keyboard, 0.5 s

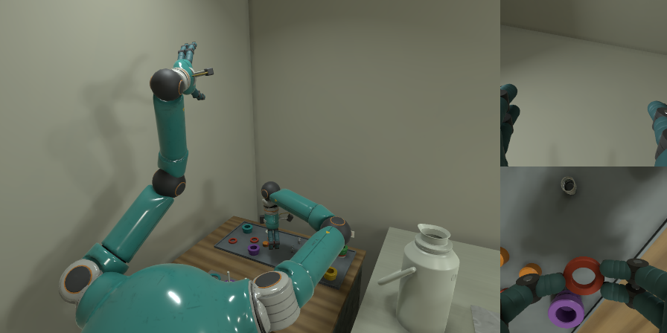R 56 699 1056, 0 100 1, 7 1 -100, 30, tips 0 -25 130, 12 22 131, -12 23 131. L -162 26 952, 12 -8 99, 13 99 6, 126, tips 0 75 145, 12 -74 147, -12 -74 147. Base. Camera 756, -2 33 94, 100 5 0

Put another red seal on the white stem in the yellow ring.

R> a44 r22 s98 x15
